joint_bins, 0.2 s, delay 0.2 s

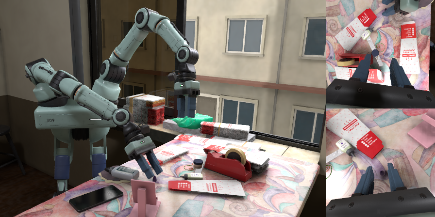R joints -24 94 33 42 90 -28 40, 548 309 31, 53 45 -72, 65 -76 0, 34. L joints 22 20 -12 91 3 43 80, 424 445 200, 29 -6 -95, -85 -47 -23, 45. Torso joints 338. Camera 1455 184 485, -96 16 -24, 16 99 2

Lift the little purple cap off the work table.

128 132 130 122 131 128 122 92 128 128 128 128 128 128 128 123 128
